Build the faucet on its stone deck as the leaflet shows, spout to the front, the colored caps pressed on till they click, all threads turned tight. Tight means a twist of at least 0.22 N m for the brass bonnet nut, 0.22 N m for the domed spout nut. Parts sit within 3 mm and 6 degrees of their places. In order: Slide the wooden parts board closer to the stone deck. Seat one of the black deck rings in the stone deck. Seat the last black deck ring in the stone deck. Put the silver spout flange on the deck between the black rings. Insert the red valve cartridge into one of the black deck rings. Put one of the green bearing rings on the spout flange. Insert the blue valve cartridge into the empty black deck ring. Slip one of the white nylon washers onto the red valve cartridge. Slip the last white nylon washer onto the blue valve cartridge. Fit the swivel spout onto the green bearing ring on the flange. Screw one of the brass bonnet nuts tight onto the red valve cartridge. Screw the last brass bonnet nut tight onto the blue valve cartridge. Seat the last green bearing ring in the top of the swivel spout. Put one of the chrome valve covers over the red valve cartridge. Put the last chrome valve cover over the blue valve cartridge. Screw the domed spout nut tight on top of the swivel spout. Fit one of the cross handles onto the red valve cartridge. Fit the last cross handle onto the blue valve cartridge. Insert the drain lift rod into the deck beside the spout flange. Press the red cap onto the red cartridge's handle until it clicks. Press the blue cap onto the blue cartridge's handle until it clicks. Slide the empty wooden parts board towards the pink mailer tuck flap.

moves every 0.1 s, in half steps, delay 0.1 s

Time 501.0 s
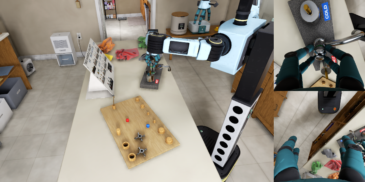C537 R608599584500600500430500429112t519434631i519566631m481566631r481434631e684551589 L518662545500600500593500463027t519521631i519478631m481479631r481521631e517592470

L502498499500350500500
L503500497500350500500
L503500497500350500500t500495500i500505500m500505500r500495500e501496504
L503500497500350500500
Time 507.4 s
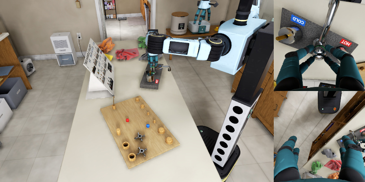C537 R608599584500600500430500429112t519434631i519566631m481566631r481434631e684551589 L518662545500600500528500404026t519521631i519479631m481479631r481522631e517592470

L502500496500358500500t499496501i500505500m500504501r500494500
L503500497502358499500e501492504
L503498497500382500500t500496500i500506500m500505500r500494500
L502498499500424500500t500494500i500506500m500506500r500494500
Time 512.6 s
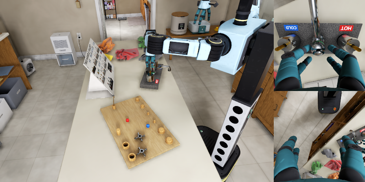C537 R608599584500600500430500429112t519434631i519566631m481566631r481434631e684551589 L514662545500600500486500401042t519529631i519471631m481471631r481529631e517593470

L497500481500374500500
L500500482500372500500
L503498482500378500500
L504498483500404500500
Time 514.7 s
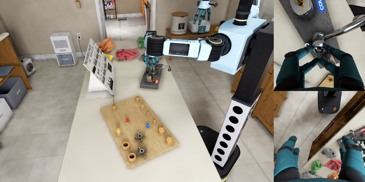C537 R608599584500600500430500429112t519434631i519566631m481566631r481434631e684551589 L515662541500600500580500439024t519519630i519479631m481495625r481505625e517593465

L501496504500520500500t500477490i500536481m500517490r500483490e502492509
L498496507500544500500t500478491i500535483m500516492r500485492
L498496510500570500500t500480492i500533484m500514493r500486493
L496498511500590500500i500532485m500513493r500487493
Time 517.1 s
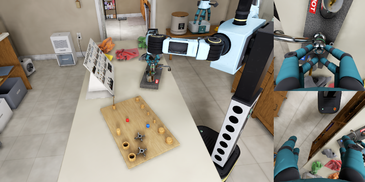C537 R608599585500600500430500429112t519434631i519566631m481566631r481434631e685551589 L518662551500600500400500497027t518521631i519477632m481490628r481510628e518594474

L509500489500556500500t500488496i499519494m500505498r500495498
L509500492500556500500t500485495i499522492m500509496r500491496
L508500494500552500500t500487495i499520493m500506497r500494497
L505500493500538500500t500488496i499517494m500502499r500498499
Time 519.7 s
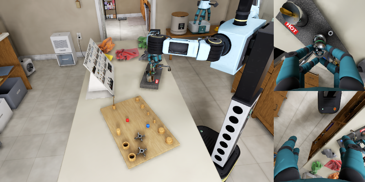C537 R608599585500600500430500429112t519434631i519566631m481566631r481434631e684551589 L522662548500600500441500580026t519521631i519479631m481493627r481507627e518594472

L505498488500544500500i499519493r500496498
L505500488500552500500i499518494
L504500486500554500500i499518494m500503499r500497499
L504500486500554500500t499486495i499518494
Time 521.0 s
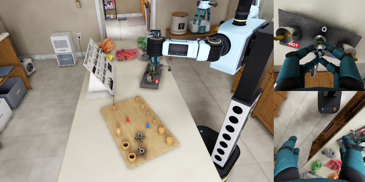C537 R608599585500600500430500429112t519434631i519566631m481566631r481434631e684551589 L522663545500600500494500600025t520522631i519480631m481494626r481506626e517595469

L507498505500444500500t500501500i500501500m500501500r500499500
L506498510500408500500t500502500i500498500m500498500r500502500
L503498516499384498500t500504500i500496500m500496500r500504500
L494500518499374498500t500507500i500490500m500486502r500515502
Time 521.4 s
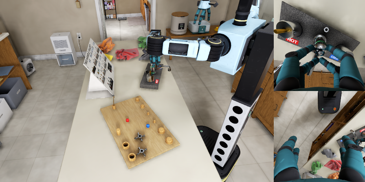C537 R608599584500600500430500429112t519434631i519566631m481566631r481434631e684551589 L522662546500600500480500598028t520524632i519479631m481493627r481507627e517594470

L489500517500372500500t499507499i500492500m500483503r500517503e505500522
L485500513500372500500m500484503r500516503e504498517
L482498510500372500500t499499500r500511503e504494517
L482498507500372500500t500497500m500494502
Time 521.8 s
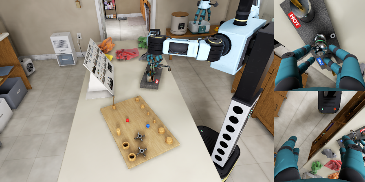C537 R608599585500600500430500429112t519434631i519566631m481566631r481434631e684551589 L521663549500600500418500557045t519532631i519471631m481478629r481522629e518594473

L480498504500372500500m500496501r500504501
L483498501500392500500
L486498499500426500500
L493498498501460502500
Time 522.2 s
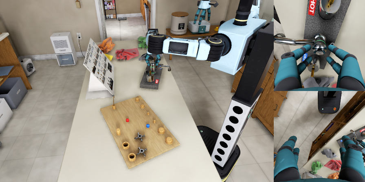C537 R608599584500600500430500429112t519434631i519566631m481566631r481434631e684551589 L518662550501600500400501492043t519529631i519471631m481472631r481528631e518594474

hold
hold
hold
hold
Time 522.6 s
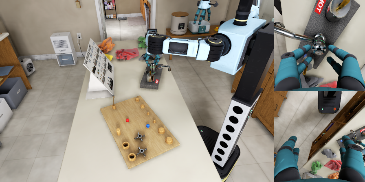C537 R608599584500600500430500429112t519434631i519566631m481566631r481434631e684551589 L517662550500600500403500475042t519529631i519471631m481471631r481529631e518594474

Lt500494500i500506500m500506500r500494500
Lt500497499i500505499m500504499r500495499
Lt500486496i500521494m500521494r500479494
Lt500495500i500505500m500504500r500495500
Li500498501m500502501r500497501
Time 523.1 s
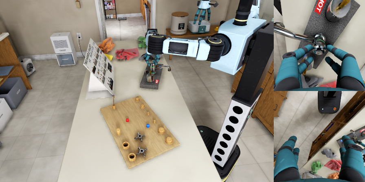C537 R608599584500600500430500429112t519434631i519566631m481566631r481434631e684551589 L517662550500600500403500475031t519524630i519477630m481478630r481522630e518594474

Lt500498500i500507499m500502501r500498500
Lt500485494i500527489m500522491r500478490
Lt500474487i500542475m500538477r500463476
Lt500471485i500545470m500536474r500464474
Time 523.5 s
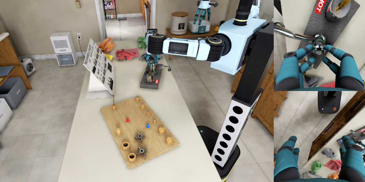C537 R608599584500600500430500429112t519434631i519566631m481566631r481434631e684551589 L517662550500600500403500475027t519521630i519478631m481487629r481513629e518594474

L503498497500508500500t500470484i500546469m500529478r500472479
L504498499500516500500t500471485i500545470m500528479r500473480
L506498498500530500500i500545471m500528480r500473481
L507498499498538501500t499472486i500544472m500527481e502494506
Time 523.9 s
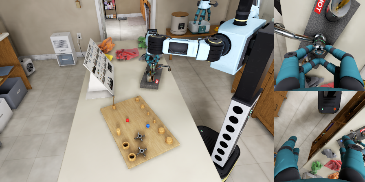C537 R608599585500600500430500429112t519434631i519566631m481566631r481434631e684551589 L517662550500600500402500478025t519520629i519479630m481495625r481504625e518594474

L509498498498546501500
L509498498498548501500i500543473r500474482
L510498497500550500500t499473487i500543474m500526481r500475482
L510498497500550500500i500542475m500525482r500476483
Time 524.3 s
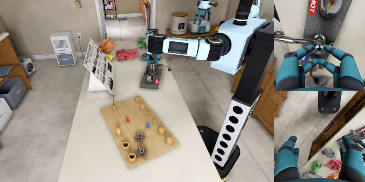C537 R608599585500600500430500429112t519434631i519566631m481566631r481434631e684550589 L518662550500600500400500499025t519520629i519479630m481494626r481504625e518594474

L509498495500550500500t499474488i500541476m500525483r500477484
L509498495500550500500m500524483
L509498495500552500500
L509498495500550500500
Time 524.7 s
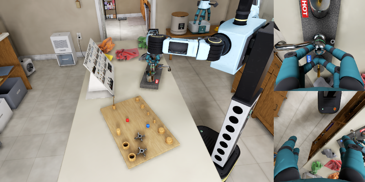C537 R608599585500600500430500429112t519434631i519566631m481566631r481434631e684550589 L519662550500600500402500522025t520520630i519479630m481494626r481504626e518594474

L506498495500538500500
Lt498475489i501541477m500524484r500478485
hold
hold
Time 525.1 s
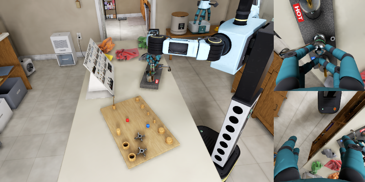C537 R608599584500600500430500429112t519434631i519566631m481566631r481434631e684550589 L520662550501600500410501544026t520520630i519478631m481494626r481504626e518595474

Li501540478m500523485
Li501540478r500479486
Lt499487496i501522492m500512494r500489494
Lt501500500i500501500m500501500r500501500
Lt500502500i500498500m500498500r500502500
Lt500504500i500496500m500496500r500504500
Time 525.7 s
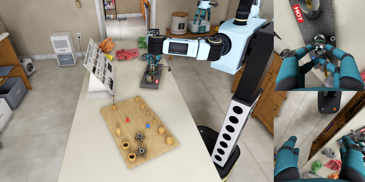C537 R608599584500600500430500429112t519434631i519566631m481566631r481434631e684550589 L520662549500600500411501545029t521522630i519477631m481493627r481506626e518595474

Lt499508500i500493500m500486502r500514502
Lt499510501i500492500m500483503r500517504
Lt499505501i500497500m500484503r500517504
Lt499500501m500489503r500512503
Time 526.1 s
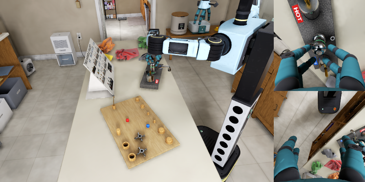C537 R608599585500600500430500429112t519434631i519566631m481566631r481434631e684550589 L520662550500600500411500546042t520529630i519471631m481483629r481516628e518595474

L502496499t499498500m500493501
L502490499i500501500m500496501r500504501
L499470498500486500500e501482502
L496442501500460500500r500502500e502472499
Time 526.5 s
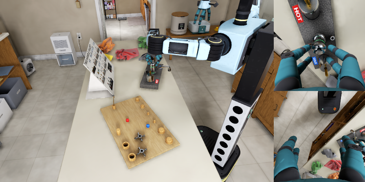C537 R608599584500600500430500429112t519434631i519566631m481566631r481434631e684550589 L520662550500600500411501546043t519529631i519470631m481472631r481527631e518595474

L493432501501450502500e502470499
L496448501500460500500e503476503
L499472498500478500500e501490502
Le501494502
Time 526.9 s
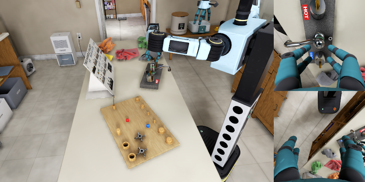C537 R608599584500600500430500429112t519434631i519566631m481566631r481434631e684551589 L519654550500600500404500527043t519529631i519470631m481471631r481529631e518590473

hold
hold
hold
L503478497500496500500
L507458496500486500500i500502500m500501500r500499500
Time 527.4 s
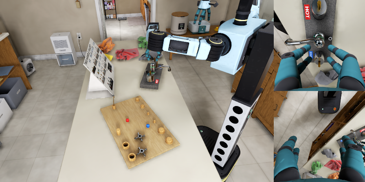C537 R608599584500600500430500429112t519434631i519566631m481566631r481434631e684551589 L519652550500600500403500523043t519529631i519470631m481471631r481529631e518589473

L521450490500458500500t500494499i500510498m500510498r500490498
L535460486500426500500t500499500i500502500m500501500r500499500
L546478483500402500500t500491498i500514497m500514497r500487497e500484494
L550494482500390500500t500501501i500497501m500497501r500503501e499488490
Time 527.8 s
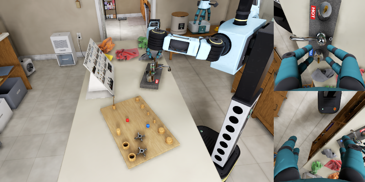C537 R608599584500600500430500429112t519434631i519566631m481566631r481434631e684551589 L521647549500600500401500512036t519526631i519475631m481475631r481525630e518587472

L551506480500384500500e499490490
L553510479499382498500t500504501i500493501e499494493
L553512479499382498500e499496493
L553514479499382498500m500498500e500496497
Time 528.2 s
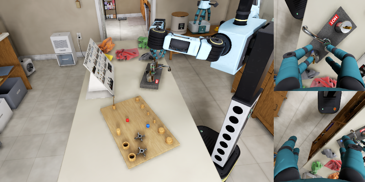C537 R608599584500600500430500429112t519434631i519566631m481566631r481434631e684551589 L530646546500600500415500447036t519526631i519474631m481475631r481526631e518585471

L553524479500384500500e499500496
L550534479500390500500e499504498
L538546483500416500500e497514500
L525552489502446499500e498518504
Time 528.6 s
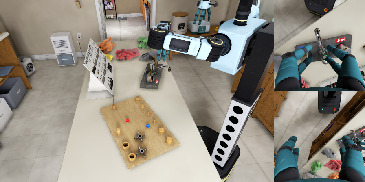C537 R608599584500600500430500429112t519434631i519566631m481566631r481434631e684551589 L538649544499600500462500407038t519527631i519473631m481473631r481527631e518585470

L513556494502472499500e499520508
L505556496
L503556497
L500550497t500494500i500506500m500506500r500494500
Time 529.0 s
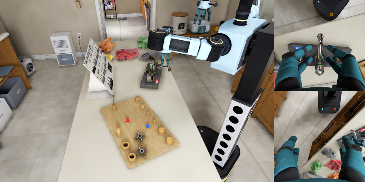C537 R608599584500600500430500429112t519434631i519566631m481566631r481434631e684551589 L541658542500600500486500401038t519527631i519473631m481473631r481527631e518588471

L502536499t500488500i500512500m500512500r500488500
Lt500488500i500512500m500512500r500488500
Lt500497499i500506499m500506499r500494499
L500502497500500500500t500491496i500515494m500515494r500485494
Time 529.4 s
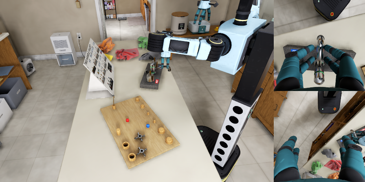C537 R608599584500600500430500429112t519434631i519566631m481566631r481434631e684551589 L541665542500600500486500401021t519518631i519481631m481482631r481518631e518591472

Lt500482491i500526486m500527485r500473485
L502500499t500477488i500532480m500533479r500467479
L502498496500504500500i500530481m500531481r500468480
L502498493500508500500r500469481
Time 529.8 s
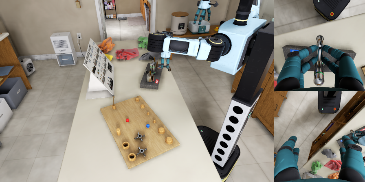C537 R608599584500600500430500429112t519434631i519566631m481566631r481434631e684551589 L541665542500600500486500401013t519515629i519487629m481487629r481514630e518591472

L499498490500512500500t500480490
L500498487500514500500
L498498486500514500500
L500498484500514500500
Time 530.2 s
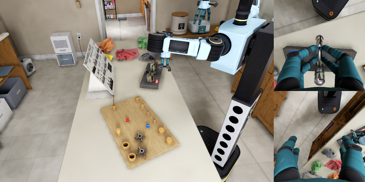C537 R608599585500600500430500429112t519434631i519566631m481566631r481434631e684551589 L541665542500600500481500402012t519514629i519486629m481487629r481514629e518591471

Lt500482491i500532480
Lt500487494i500526486m500524487r500476487
Lt500496499i500510497m500509497r500491497
Lt500501500i500499500m500499500r500501500
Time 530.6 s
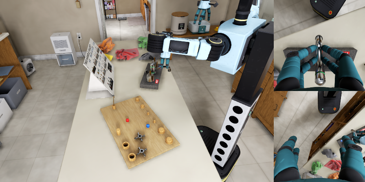C537 R608599585500600500430500429112t519434631i519566631m481566631r481434631e684551589 L540665541500600501476501403012t519513628i519485629m481487629r481514629e517591470

L501500492t500504500i500497500m500497500r500503500
Lt500504500i500498499m500497499r500504500
Li500499499m500499499
hold
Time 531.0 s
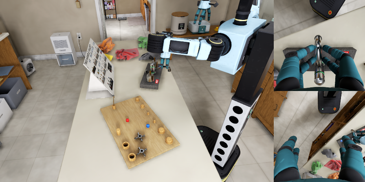C537 R608599584500600500430500429112t519434631i519566631m481566631r481434631e684551589 L540665540500600500476500403020t519516628i519480630m481482630r481516629e517591469

hold
L500496497i500502500
L502474496
L500450497m500502500
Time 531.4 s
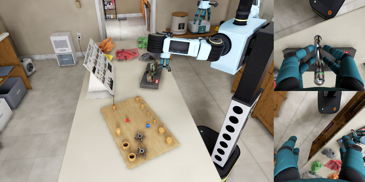C537 R608599585500600500430500429112t519434631i519566631m481566631r481434631e684551589 L540665540500600500476500403022t519517629i519479630m481482629r481518630e517591469

L502436499
L502438499t500502501i500499500m500498501r500503501
L502456499t500504502i500498501m500496501r500504501
Lt500504502i500497501m500495501r500504501
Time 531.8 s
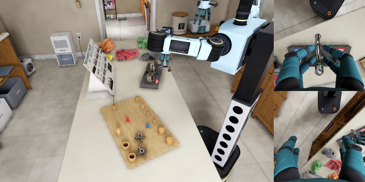C537 R608599584500600500430500429112t519434631i519566631m481566631r481434631e684551589 L540656540500600500475500403021t519518629i519481630m481482630r481519630e517588468

Lt500504501i500497501m500496501r500503501
L500496497
hold
Lr500501500
Lm500499500
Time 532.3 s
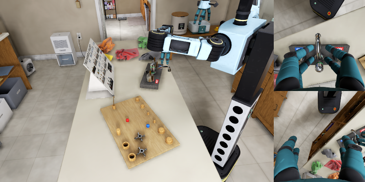C537 R608599584500600500430500429112t519434631i519566631m481566631r481434631e684551589 L540654540500600500475500403029t519523631i519478631m481478631r481523631e517587468

hold
L497500487500498500500t500499500i500504499m500504499r500496499e499494490
L486502465500494500500t500490497i500516495m500517495r500483495
L473504434500490500500t500497500i500506499m500505499r500494499
L460506403500486500500t500488496i500518493m500518493r500482493
L451508379500482500500t500503502i500493503m500493503r500507503
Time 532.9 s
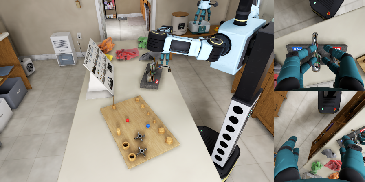C537 R608599585500600500430500429112t519434631i519566631m481566631r481434631e684551589 L538654536500600500478500402014t519517629i519487628m481487629r481513629e517586463

L446510368500480500500i500492503r500508503
L445510363499480498500m500489504
L445510363497480500500
L445510363497480500500
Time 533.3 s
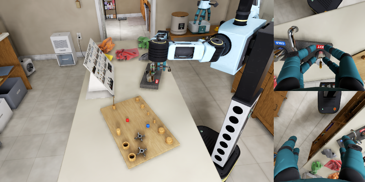C537 R608599584500600500430500429112t519434631i519566631m481566631r481434631e684551589 L531655519500600501486501401019t519518631i519484630m481484630r481516630e518590441

L447510362498478501500
L448510361498478501500
L450510359498478501500
L451510358497480500500
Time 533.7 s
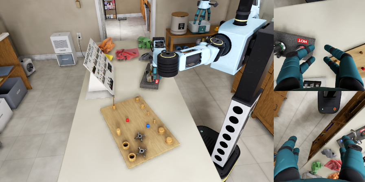C537 R608599584500600500430500429112t519434631i519566631m481566631r481434631e684551589 L523657498500600501497501400023t519520631i519480631m481481631r481520631e527595419

L454510358497480500500e599538406
L459510357497480500500e604536415
L461510358498478501500e604538431
L466510356498478501500e605534441
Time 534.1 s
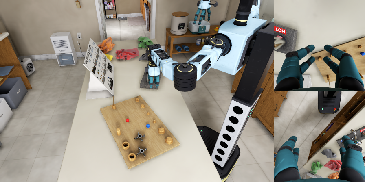C537 R608599584500600500430500429112t519434631i519566631m481566631r481434631e684551589 L514659473501600501510501401023t519520631i519480631m481480631r481520631e543601402

L466510354498478501500
L469510354497480500500
L470510353497480500500
L473508353496480501500e573510478
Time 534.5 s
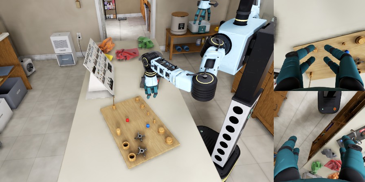C537 R608599584500600500430500429112t519434631i519566631m481566631r481434631e684551589 L508661451501600502521501402023t519520631i519480631m481480631r481520631e560606393

L475508352497478503500e567510483
L475508352497478503500e558512488
L476508350498478501500
L475510352497480500500
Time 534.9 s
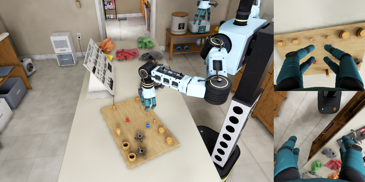C537 R608599584500600500430500429112t519434631i519566631m481566631r481434631e684551589 L504662428500600501532501405023t519520631i519480631m481480631r481520631e571607390

L475510352497480500500
L475508352497480500500e507502499
L475508352498478501500
L474510354498478501500
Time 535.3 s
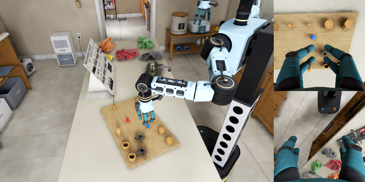C537 R608599584500600500430500429112t519434631i519566631m481566631r481434631e684551589 L500664405501600501543500409023t519520631i519480631m481480631r481520631e575607389

L475512359497480503500
L479522379497482503500
L484538409
L491546442497492503500
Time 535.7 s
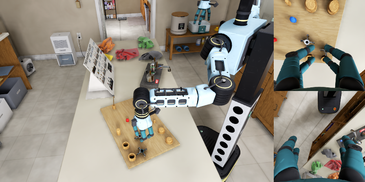C537 R608599584500600500430500429112t519434631i519566631m481566631r481434631e684551589 L496666383501600501552501415023t519520631i519480631m481480631r481520631e572607390

L496542470
L500528487497498500500
L499516496
hold
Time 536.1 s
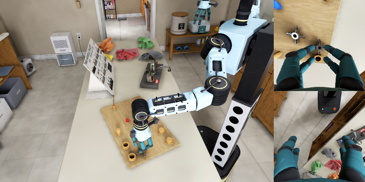C537 R608599584500600500430500429112t519434631i519566631m481566631r481434631e684551589 L495673376500600500555500417023t519520631i519480631m481480631r481520631e569608391

hold
hold
L503498500
hold
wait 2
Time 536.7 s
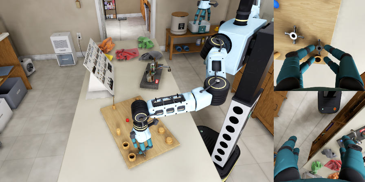C537 R608599584500600500430500429112t519434631i519566631m481566631r481434631e684551589 L495674375501600500555500417023t519520631i519480631m481480631r481520631e569608391

hold
hold
L503498503
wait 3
L503522503500502500500
